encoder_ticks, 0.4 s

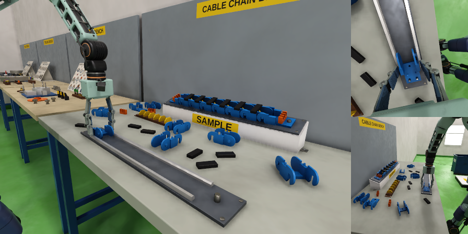R joints -10 47 -48 123 61 39 15, 377 -202 39, 1 1 -100, -99 14 -1, 69. Torso joints 428. Base. Camera -30 -858 282, 78 57 -26, 60 -80 2
1939,2583,1500,3443,2747,2494,2224,69,428,0,0,2048

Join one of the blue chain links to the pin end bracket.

1924,2565,1482,3446,2724,2507,2239,69,428,0,0,2048
